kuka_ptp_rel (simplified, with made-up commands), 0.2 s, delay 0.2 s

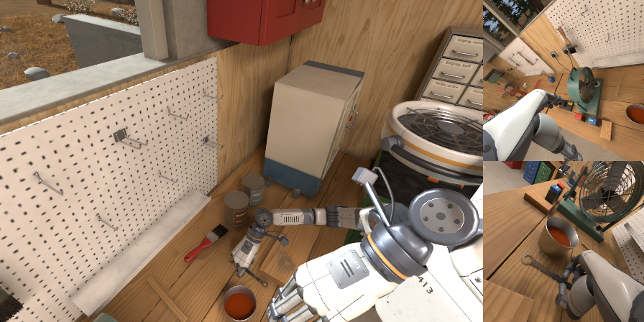R joints -11 42 14 90 74 -65 -57, 368 -351 904, 2 1 -100, 78 63 2, 2, tips 18 34 106, 18 57 108, 6 44 65, -10 43 58, -22 41 52. L joints 141 16 -88 89 104 -96 74, 384 -15 1407, 0 0 -100, -100 0 0, 96, tips 15 12 123, 21 -106 124, 4 -106 125, -13 -107 122, -28 -104 102. Torso joints 715. Camera 546 123 1809, -22 -76 -61, -97 23 5

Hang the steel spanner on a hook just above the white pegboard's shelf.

R: PTP_REL {A1 -6.25, A2 -3.15, A3 6.62, A4 8.99, A5 -3.71, A6 2.45, A7 8.70}
R: GRIP(0.0)
